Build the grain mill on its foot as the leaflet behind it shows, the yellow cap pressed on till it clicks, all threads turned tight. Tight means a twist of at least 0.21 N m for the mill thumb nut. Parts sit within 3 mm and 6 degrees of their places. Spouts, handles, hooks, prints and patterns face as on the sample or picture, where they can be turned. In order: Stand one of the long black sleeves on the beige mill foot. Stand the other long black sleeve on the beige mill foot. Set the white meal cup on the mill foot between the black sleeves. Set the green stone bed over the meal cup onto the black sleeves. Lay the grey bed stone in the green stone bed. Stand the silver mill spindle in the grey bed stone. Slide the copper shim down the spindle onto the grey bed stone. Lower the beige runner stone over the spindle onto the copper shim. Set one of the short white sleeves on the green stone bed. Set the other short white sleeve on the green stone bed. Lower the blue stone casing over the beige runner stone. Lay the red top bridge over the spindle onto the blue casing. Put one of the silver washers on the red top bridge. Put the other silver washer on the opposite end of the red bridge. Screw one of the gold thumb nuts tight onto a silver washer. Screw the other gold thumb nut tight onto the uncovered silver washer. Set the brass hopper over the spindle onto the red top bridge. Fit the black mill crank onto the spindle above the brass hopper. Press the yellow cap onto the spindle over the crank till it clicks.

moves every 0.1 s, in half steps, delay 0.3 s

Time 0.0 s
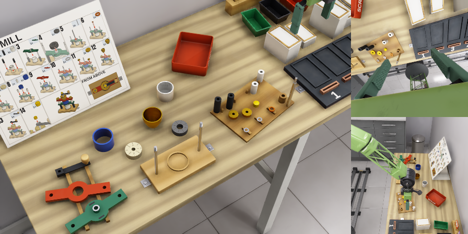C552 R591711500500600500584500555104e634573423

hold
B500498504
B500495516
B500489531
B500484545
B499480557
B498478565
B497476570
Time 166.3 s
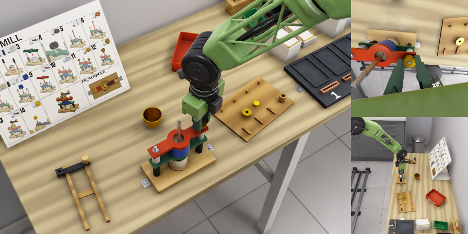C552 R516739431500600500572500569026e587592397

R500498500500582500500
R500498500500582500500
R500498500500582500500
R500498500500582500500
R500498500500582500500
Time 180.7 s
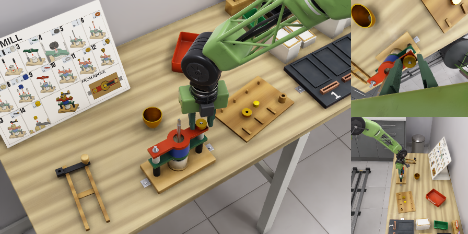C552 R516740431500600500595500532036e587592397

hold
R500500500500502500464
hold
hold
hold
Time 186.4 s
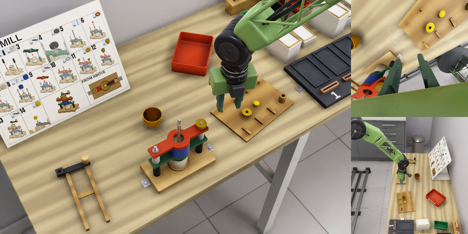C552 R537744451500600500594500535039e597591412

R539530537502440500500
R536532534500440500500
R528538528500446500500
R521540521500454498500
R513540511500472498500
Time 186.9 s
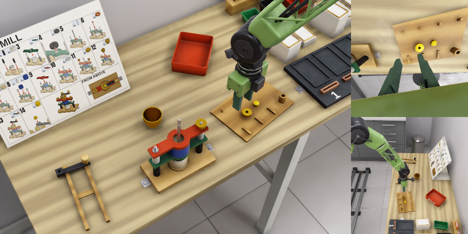C552 R548752461500600500561500580039e600594421

R506536506500490500500
R502522502
hold
R500500500
hold
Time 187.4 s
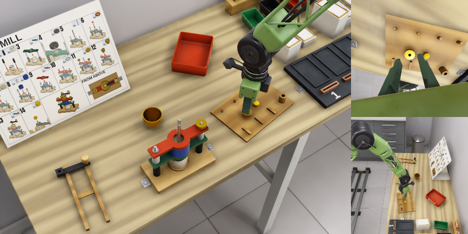C552 R552762465500600500536500593039e598600427

hold
hold
hold
hold
R500514500
R500528500
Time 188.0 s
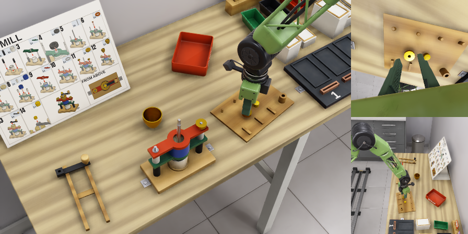C552 R552763465500600500536500593039e597600427

R500536500
R500532500500500500492
R500522500
R500510500
hold
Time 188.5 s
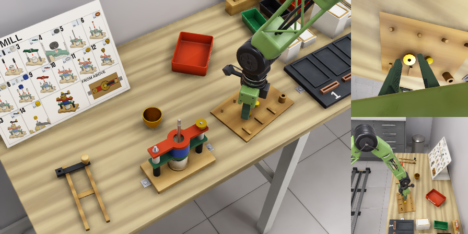C552 R552769465500600500536500593037e595605429

hold
hold
R500500500500500500489
hold
hold
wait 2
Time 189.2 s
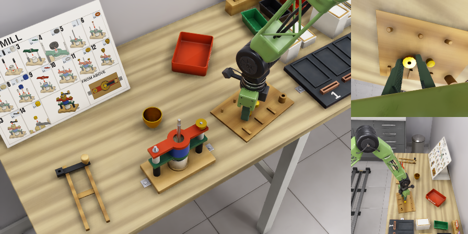C552 R552771465500600500536500593029e594606430

hold
R500484500500496500500
R500466498500490500500
R496444494500472500500
R489430493500454500500
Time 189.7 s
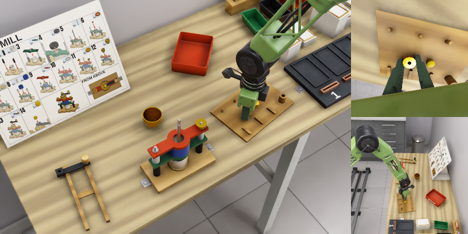C552 R552770465500600500535500594028e594605430

R483426485500444500500
R474428478500440500500
R462434469500438500500
R453440461500438500500
R445448456500438500500
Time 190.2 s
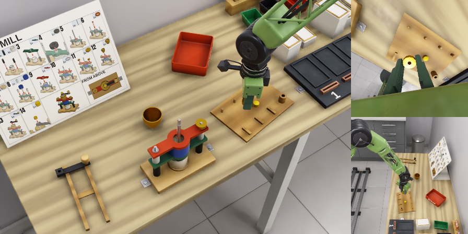C552 R548752462500600500494500600028e600594421

R438454450500438500500
R436456446500440500500
R436454446500440500500
R436454446500438500500
R434456446500438500500
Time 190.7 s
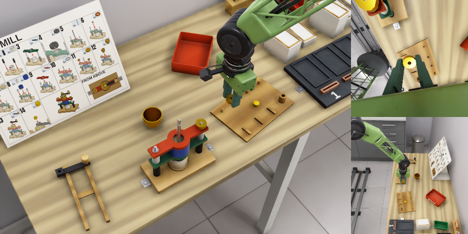C552 R533738450500600500440500580028e598588408

R436456446500438500500
R436456446498438500500
R436454448498440500500
R436456448500440502500
R436460448500438502500
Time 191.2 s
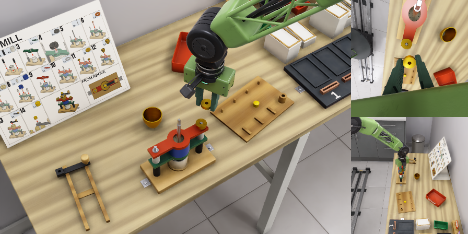C552 R515725435501600500406501533028e593587396

R440466450500438500500
R445478456500438500500
R451490459500438500500
R457502465500440500500
R464516468498440500500
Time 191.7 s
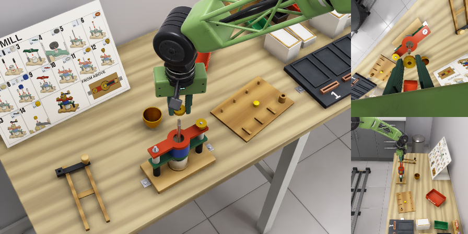C552 R498715422500600501403500475028e588588386

R470528476498438500500
R475542482500440500500
R481560485500456502500
R487570489500474502500
R494562494500488500500
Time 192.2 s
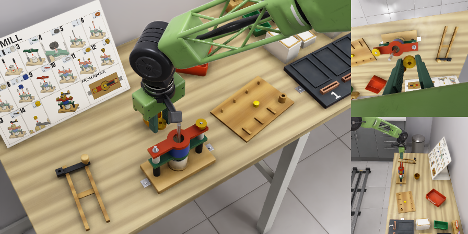C552 R489721414501600500432501426028e580594383

R498544496500496500500
R502522500
hold
hold
hold
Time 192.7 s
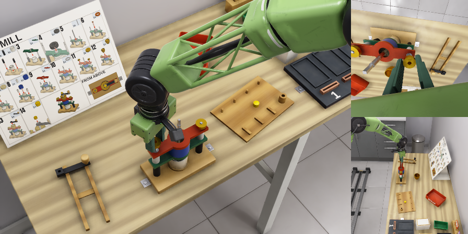C552 R487735412500600500442500418028e574600384

hold
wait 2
R498506500
R498512500
R500514500
R500512500
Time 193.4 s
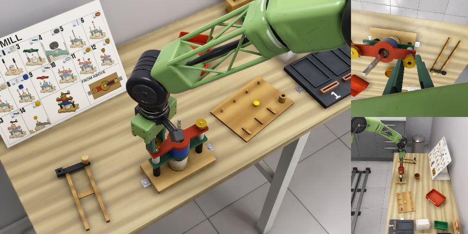C552 R487735413500600500442500419028e574600384

R500512500
R500512500
R500508500
hold
hold
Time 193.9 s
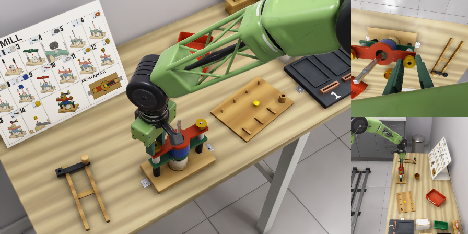C552 R487739413500600500442500419028e572602385

R500502500500534500500
R500502500500568500500
R500502500500580500500
R500502500500582500500
R500502500500582500500
R500502500500582500500
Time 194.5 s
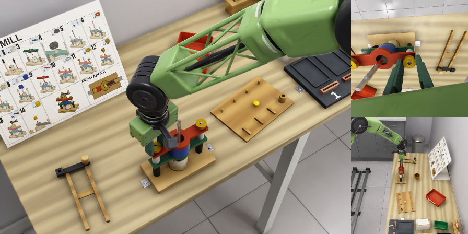C552 R487739413500600500419500441028e572602385

R500502500500582500500
R500502500500582500500
R500502500500582500500
R500502500500582500500
R500502500500582500500
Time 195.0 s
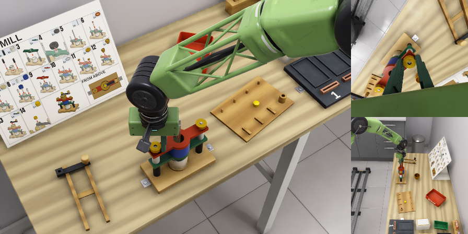C552 R487739413500600500401500514028e572602385

R500502500500582500500
R500502500500582500500
R500500500500582500500
R502500500500582500500
R502500500502582500500
